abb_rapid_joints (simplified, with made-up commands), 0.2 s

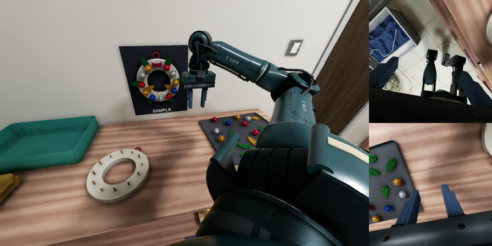R joints 146 86 -124 105 -80 110 -122, 352 -460 264, 0 1 -100, 62 78 1, 39. L joints 140 49 -108 110 -53 99 -121, 362 206 346, 0 0 -100, 0 -100 0, 110. Torso joints 341. Base. Head -50 35. Camera 86 -68 506, 53 -63 -57, -77 -64 0
T_ROB_R: MoveAbsJ [146.2,85.6,-123.7,104.7,-80.0,110.3,-121.8], v10, fine, tool0;
T_ROB_R: g_MoveTo 38.9;
T_ROB_L: MoveAbsJ [139.6,49.0,-108.2,110.3,-53.5,98.5,-121.1], v10, fine, tool0;
T_ROB_L: g_MoveTo 110.0;
Set_torso [341.0];
Set_base [0.0,0.0,0.0];
Set_head [-50.1,35.1];

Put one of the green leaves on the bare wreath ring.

T_ROB_R: MoveAbsJ [145.2,92.0,-122.1,101.3,-86.9,113.0,-125.6], v300, fine, tool0;
Set_base [-0.1,0.0,0.0];
